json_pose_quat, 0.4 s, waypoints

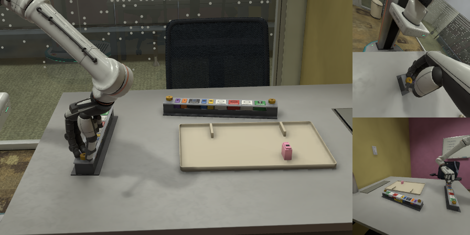R 477 -247 67, -2 0 -100, -61 79 1, 17, tips 21 46 176, 34 85 177, 9 85 178, -14 61 80, -31 60 72. Base. Camera 624 -1525 741, 9 91 -41, 99 -11 -2
{"arm": {"position": [0.477, -0.247, 0.067], "rotation": [0.008, 0.321, -0.947, -0.002], "gripper": 0.017, "thumb": [0.021, 0.046, 0.176], "index": [0.034, 0.085, 0.177], "middle": [0.009, 0.085, 0.178], "ring": [-0.014, 0.061, 0.080], "little": [-0.031, 0.060, 0.072]}, "base": [0.000, 0.000, 0.000]}

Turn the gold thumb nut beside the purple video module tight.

{"arm": {"position": [0.477, -0.248, 0.067], "rotation": [0.002, 0.401, -0.916, 0.000], "gripper": 0.025, "thumb": [0.021, 0.043, 0.176], "index": [0.034, 0.089, 0.178], "middle": [0.009, 0.088, 0.178], "ring": [-0.014, 0.060, 0.079]}}
